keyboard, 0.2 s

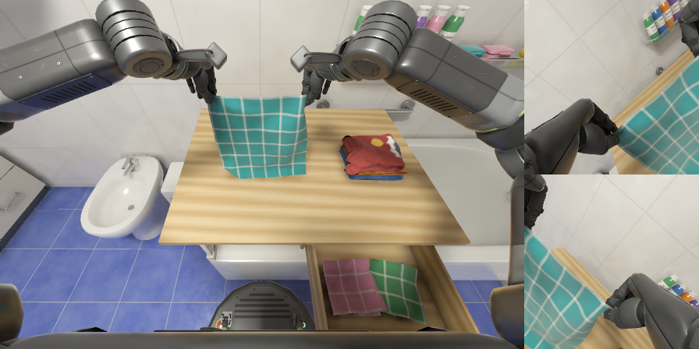R 115 269 448, -5 97 23, -20 -24 95, 0, tips 14 40 125, 22 49 125, 4 47 125, -13 47 122, -28 49 109. L -128 264 446, 4 97 23, -18 24 -96, 0, tips 14 -39 125, 21 -51 126, 4 -47 126, -13 -47 122, -28 -49 110. Base. Head 0 50. Camera 1365, 0 80 61, 100 0 0

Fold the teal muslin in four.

R> r3 s6 L> r4 s6
